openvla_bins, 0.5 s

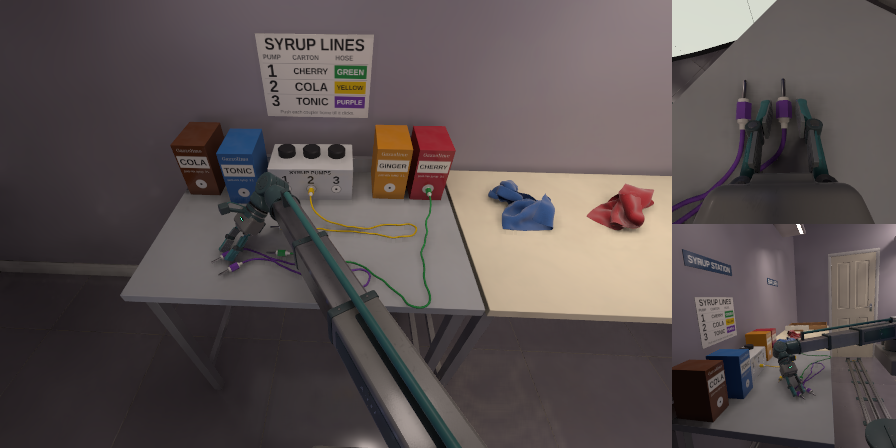R -312 80 896, -59 79 14, -60 -55 57, 30. Base. Head 2 44. Camera 1523, 0 -72 -70

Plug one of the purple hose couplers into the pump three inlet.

128 128 128 128 128 128 3 128 128 128 128 128
